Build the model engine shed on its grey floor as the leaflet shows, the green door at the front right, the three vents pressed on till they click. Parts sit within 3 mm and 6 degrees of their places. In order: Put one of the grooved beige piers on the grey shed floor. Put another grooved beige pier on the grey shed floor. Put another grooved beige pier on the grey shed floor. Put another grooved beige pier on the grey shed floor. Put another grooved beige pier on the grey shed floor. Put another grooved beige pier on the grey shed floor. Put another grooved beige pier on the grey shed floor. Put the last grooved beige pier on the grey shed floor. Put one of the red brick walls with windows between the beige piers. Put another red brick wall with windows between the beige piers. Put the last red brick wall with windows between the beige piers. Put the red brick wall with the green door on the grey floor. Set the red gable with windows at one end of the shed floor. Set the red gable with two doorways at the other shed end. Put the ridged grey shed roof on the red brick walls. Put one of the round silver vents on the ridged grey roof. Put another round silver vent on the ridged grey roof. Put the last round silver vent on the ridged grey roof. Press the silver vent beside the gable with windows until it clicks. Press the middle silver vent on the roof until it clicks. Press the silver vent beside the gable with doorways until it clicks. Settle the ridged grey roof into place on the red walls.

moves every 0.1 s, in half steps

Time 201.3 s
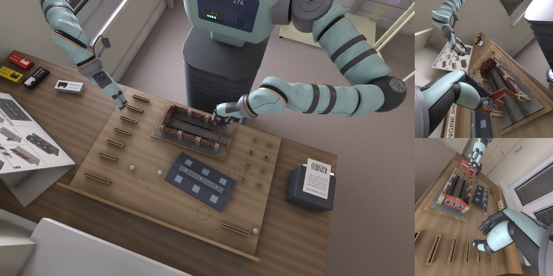C566 R435645344500600500565500424021t512523604i518556606m504556605e389600427 L516648328496600492598502483000t513469605i518459605m503456605e613607330

hold
hold
hold
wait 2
L502498501500502500500
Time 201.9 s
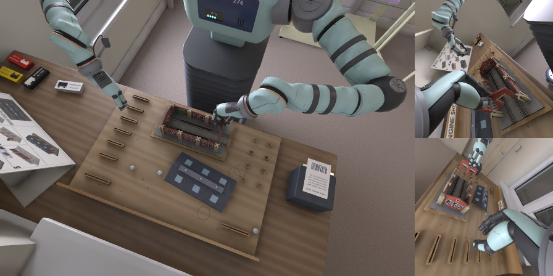C566 R435645344500600500565500424021t512523604i518556606m504556605e389600427 L516648328496600492598502482000t513469605i518459605m503456605e613607330

L501500498
L500500500501502498500
L501502503
L502504501
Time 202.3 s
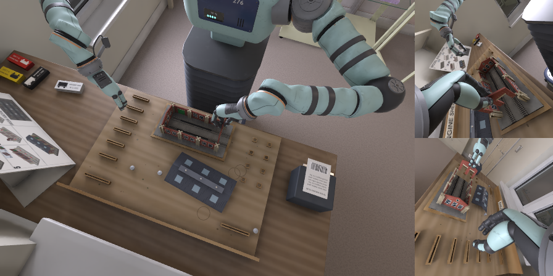C566 R435645344500600500565500424021t512523604i518556606m504556605e389600427 L516649328497600493598502481000t513469605i518459605m503456605e612607330

L502504501
L502504505
L504502506
L503504503
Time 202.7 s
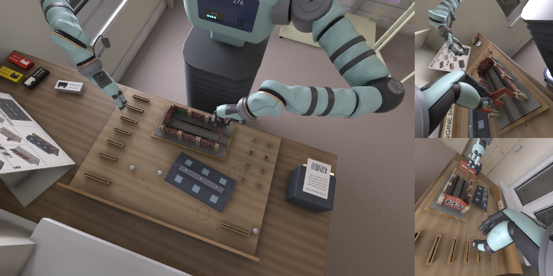C566 R435645344500600500565500424021t512523604i518556606m504556605e389600427 L516650328497600493598502481000t513469605i518458605m503456605e613608330

L501508503
hold
hold
hold
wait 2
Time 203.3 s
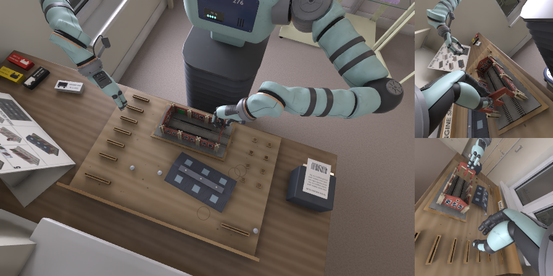C566 R435645344500600500565500424021t512523604i518556606m504556605e389600427 L516652328497600493598502481000t513469605i518458605m503456605e613609330

L500506500504502500500
L500516496507504498500
L498524495507502498500
L499528497506500500500
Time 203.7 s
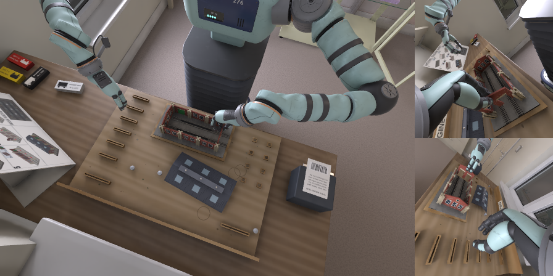C566 R435645344500600500565500424021t512523604i518556606m504556605e389600427 L516656327498600498598502479000t513469605i518458605m503456605e611611330

L501528498t503486494i499505498m500504498
L502528501500500500500
L501518503
L501508503
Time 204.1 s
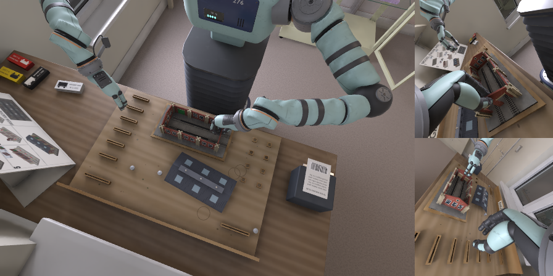C566 R435645344500600500565500424021t512523604i518556606m504556605e389600427 L516662327498600499598502479000t513468604i517458605m503456605e611615330

L501502503
hold
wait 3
Lt502493498i500503499m500502499
L502496501t499500500i500499500m500501500
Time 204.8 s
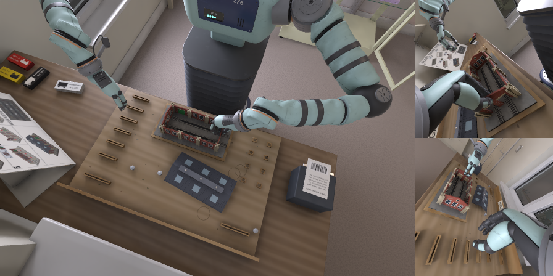C566 R435645344500600500565500424021t512523604i518556606m504556605e389600427 L516662327498600499598502479000t513469604i517458605m503456605e611615330

Lt500501500m500499500
Lt500501500i500498501m500498500
Lt501501500i500496501m500497500
L501492503t501501499i500495501m500496500
